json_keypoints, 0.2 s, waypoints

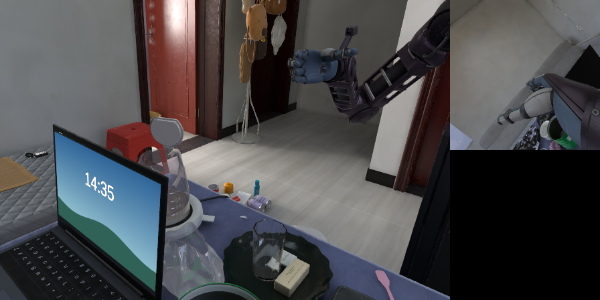R 412 -302 449, 73 68 7, 68 -73 7, 81, tips 33 1 105, 18 94 102, 3 95 105, -11 92 102, -24 88 86. Camera 963 -85 512, -72 -57 -38, -63 78 3
{"arm": {"points": [323.9, -383.9, 439.9, 377.6, -265.5, 445.4, 445.5, -339.3, 452.2], "thumb": [32.5, 0.6, 105.2], "index": [18.3, 93.9, 102.3], "middle": [3.2, 94.8, 104.9], "ring": [-10.6, 91.7, 101.6], "little": [-23.7, 88.0, 85.7]}}

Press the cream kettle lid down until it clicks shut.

{"arm": {"points": [324.1, -383.2, 439.9, 392.0, -280.3, 446.6, 431.6, -323.3, 450.6], "thumb": [58.8, 73.5, 70.8], "index": [22.4, 118.8, 82.8], "middle": [3.2, 122.1, 92.1], "ring": [-14.2, 116.8, 86.5], "little": [-30.3, 98.7, 76.6]}}
